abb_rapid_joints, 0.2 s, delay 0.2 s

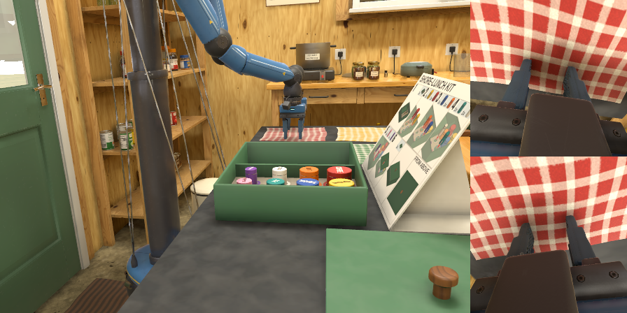R joints -39 22 49 0 -71 -55, 437 73 13, 0 0 -100, 100 7 0, 46. L joints 5 1 78 0 -79 -91, 424 244 13, 0 0 -100, -100 -7 0, 46. Torso joints 831. Base. Camera 650 -1425 357, -28 92 -27, 96 28 -5
T_ROB_R: MoveAbsJ [-38.9,22.2,49.0,0.1,-71.1,-54.9], vmax, fine, tool0;
T_ROB_R: g_MoveTo 46.2;
T_ROB_L: MoveAbsJ [4.8,0.8,78.2,0.1,-79.2,-90.8], vmax, fine, tool0;
T_ROB_L: g_MoveTo 46.0;
Set_torso [831.4];
Set_base [0.0,0.0,0.0];

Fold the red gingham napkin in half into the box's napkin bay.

T_ROB_R: MoveAbsJ [-38.9,22.4,48.3,0.1,-70.7,-54.9], vmax, fine, tool0;
T_ROB_R: g_MoveTo 41.0;
T_ROB_L: MoveAbsJ [4.9,0.9,77.7,0.2,-78.9,-90.9], vmax, fine, tool0;
T_ROB_L: g_MoveTo 43.2;
Set_base [0.1,0.0,0.0];
